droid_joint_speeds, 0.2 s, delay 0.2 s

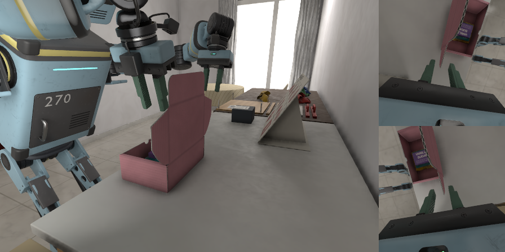R joints 130 31 -86 71 110 -91 -46, 604 -155 246, -2 31 -95, 100 0 -2, 33. L joints 123 30 -73 71 100 -99 -45, 606 170 242, -2 -29 -96, -100 -2 3, 34. Torso joints 382. Base. Camera 865 -516 331, -43 86 -30, 90 44 0

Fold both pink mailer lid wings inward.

[0.00, 0.01, 0.00, 0.00, 0.00, 0.00, 0.00, 0.70, 0.01, -0.01, 0.00, -0.01, 0.00, 0.00, 0.00, 0.69, 0.000, 0.000, 0.000, 0.00]
